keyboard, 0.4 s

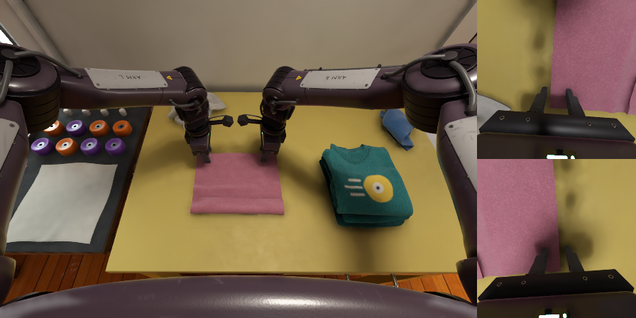R 84 621 437, -9 100 0, 0 0 100, 36. L -102 619 431, 9 100 0, 0 0 -100, 36. Base. Head 0 56. Camera 1417, 0 83 55, 100 0 0

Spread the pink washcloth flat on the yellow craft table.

R> f1 s1 x5 L> f2 s1 x5
